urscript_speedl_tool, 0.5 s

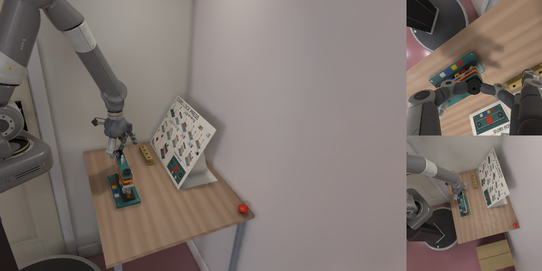R -311 622 974, 0 100 3, 16 -3 99, 22, tips 0 -24 157, 30 108 170, 0 21 158, -30 107 170. Base. Camera 1543, 4 46 89, 100 -9 0

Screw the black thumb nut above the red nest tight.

speedl(in_tool([-0.001, 0.000, 0.000, -0.01, -0.04, 0.95]), a=5)
rq_move(243)
set_thumb([0.000, 0.000, 0.000])
set_index([0.000, -0.008, 0.004])
set_middle([0.000, 0.000, 0.000])
set_ring([0.000, -0.012, 0.007])
set_base([0.000, 0.000, 0.000])
